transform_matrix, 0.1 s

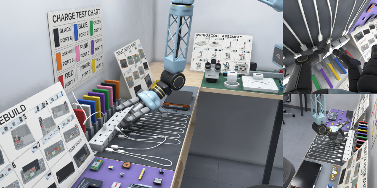R 778 47 51, 68 43 -59, 5 78 62, 17, tips 0 -21 176, 30 124 157, 0 19 178, -30 125 157. Base. Camera 640 1054 574, 7 -93 -36, -100 -8 1
matrix: -0.729 0.048 0.683 0.778 0.453 0.782 0.428 0.047 -0.513 0.622 -0.592 0.051; gripper: 0.017; thumb: 0.000 -0.021 0.176; index: 0.030 0.124 0.157; middle: 0.000 0.019 0.178; ring: -0.030 0.125 0.157
base: 0.000 0.000 0.000

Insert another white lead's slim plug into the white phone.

matrix: -0.719 0.065 0.692 0.781 0.464 0.787 0.408 0.049 -0.518 0.614 -0.596 0.048; thumb: 0.000 -0.021 0.175
